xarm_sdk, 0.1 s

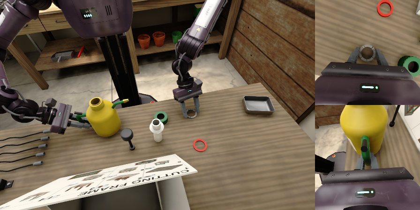R 458 -128 824, 2 79 -61, 100 -3 0, 16. L 479 315 795, 49 11 -87, 22 -98 0, 50. Base. Camera 891 125 1375, -64 7 -76, 18 98 -6
right.set_servo_cartesian([458.1, -127.7, 824.1, -180.0, -52.1, 88.2])
right.set_gripper_position(121)
left.set_servo_cartesian([479.0, 314.6, 795.4, -180.0, -29.9, 12.4])
left.set_gripper_position(387)
base.move(0.0, 0.0, 0.0)

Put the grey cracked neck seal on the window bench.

right.set_servo_cartesian([458.2, -127.8, 824.2, -180.2, -52.3, 88.2])
right.set_gripper_position(0)
left.set_servo_cartesian([479.3, 314.2, 795.7, -180.1, -30.0, 12.5])
left.set_gripper_position(526)
base.move(-0.2, 0.0, 0.0)
